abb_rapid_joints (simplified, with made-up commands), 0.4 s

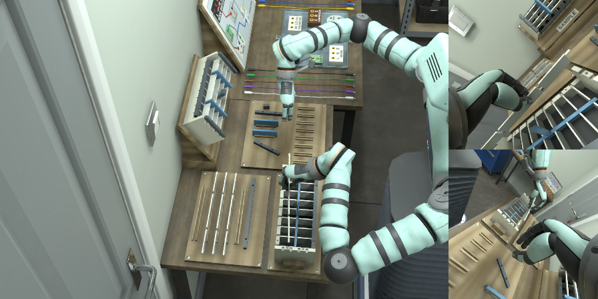R joints 77 66 -50 95 140 -88 -21, 519 -171 172, 0 0 -100, -1 100 0, 14, tips 12 26 104, 18 53 106, 3 53 105. L joints 71 43 -54 127 73 -127 125, 498 70 129, 19 -2 -98, -98 0 -19, 0, tips 13 -34 103, 17 -43 104, 3 -43 105. Torso joints 182. Base. Camera 462 1104 1523, 13 -63 -76, -99 -14 -6
T_ROB_R: MoveAbsJ [77.3,65.9,-50.1,95.2,140.3,-88.1,-20.7], v10, fine, tool0;
T_ROB_R: g_MoveTo 14.3;
T_ROB_R: Set_thumb [12.5,25.8,104.1];
T_ROB_R: Set_index [18.0,52.6,105.6];
T_ROB_R: Set_middle [3.5,52.8,105.4];
T_ROB_L: MoveAbsJ [70.6,42.8,-53.7,127.2,73.2,-126.8,125.1], v10, fine, tool0;
T_ROB_L: g_MoveTo 0.0;
T_ROB_L: Set_thumb [13.3,-34.5,103.3];
T_ROB_L: Set_index [17.2,-43.4,104.5];
T_ROB_L: Set_middle [3.1,-42.8,105.3];
Set_torso [182.2];
Set_base [0.0,0.0,0.0];

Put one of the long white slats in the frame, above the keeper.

T_ROB_R: MoveAbsJ [77.3,65.8,-50.1,95.1,140.2,-88.1,-20.8], v10, fine, tool0;
T_ROB_R: Set_thumb [12.4,25.3,104.1];
T_ROB_R: Set_middle [3.2,53.1,105.5];
T_ROB_L: MoveAbsJ [70.1,42.7,-60.1,137.9,79.8,-139.3,143.1], v200, fine, tool0;
T_ROB_L: g_MoveTo 0.1;
T_ROB_L: Set_thumb [19.0,-72.0,76.8];
T_ROB_L: Set_index [15.4,-18.4,87.7];
T_ROB_L: Set_middle [4.9,-27.1,95.2];
